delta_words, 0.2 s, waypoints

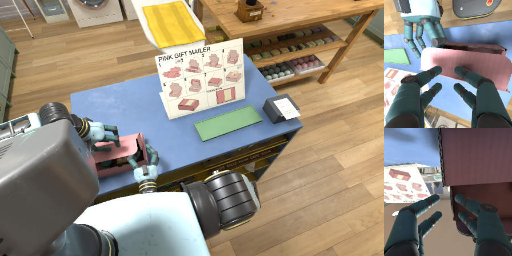R -177 715 376, -25 4 97, -97 -6 -25, 26, tips 18 -22 130, 19 20 130, -19 28 130, -19 -20 130. L -275 646 371, 33 92 22, -89 38 -24, 22, tips 19 19 131, 19 -19 131, -19 -19 131, -19 19 131. Base. Camera 1627, 2 83 56, 100 -2 0

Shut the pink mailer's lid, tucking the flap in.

R right 44 up 4 away 9 tipnear 4 ccw 12 close 1t500501501i500500500m500499501r500499500 L down 1 away 1 tipaway 0 open 4t500503501i500499499m500500500r500501500 B500500500
